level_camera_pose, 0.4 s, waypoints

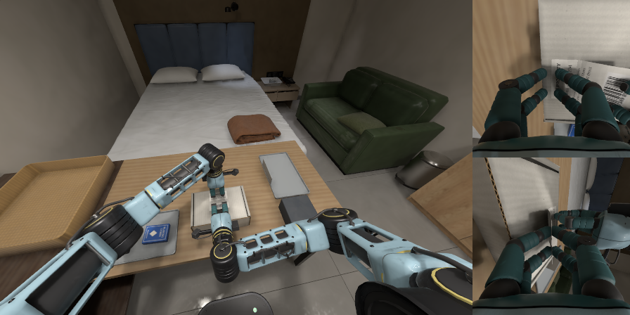R -62 556 289, -16 47 87, -8 -88 46, 0, tips 19 -5 129, 19 5 131, -19 6 130, -19 -4 130. L -80 577 382, 1 100 7, 18 7 -98, 11, tips 19 13 131, 19 -14 131, -19 -14 131, -19 12 130. Base. Camera 1459, 0 70 71, 100 0 0
R484639322484547587492412546000t500500500i500500500m500500500r500500500 L480644346501600507518507402011t500500500i500500500m500500500r500500500 B500500500

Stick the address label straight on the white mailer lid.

R484639322484547587492412546016t500487500i500514500m500512500r500486500 L480646346501600507518507402013t500503501i500499500r500505502
